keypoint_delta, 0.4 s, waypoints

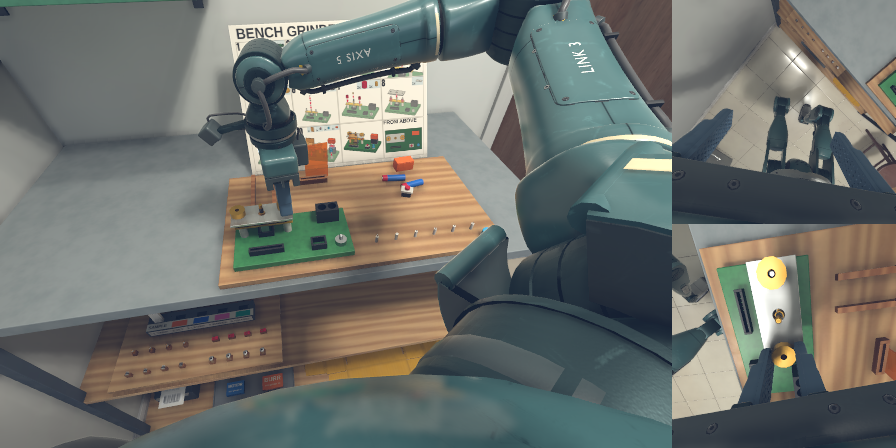R -87 346 388, 0 100 0, -27 0 96, 24. L -360 102 68, 0 100 0, 76 0 65, 110. Base. Head -40 46. Camera 441, 0 72 70, 100 0 0

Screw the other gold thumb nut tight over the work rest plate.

R499500500504500484496500513 L500500500 B500500500
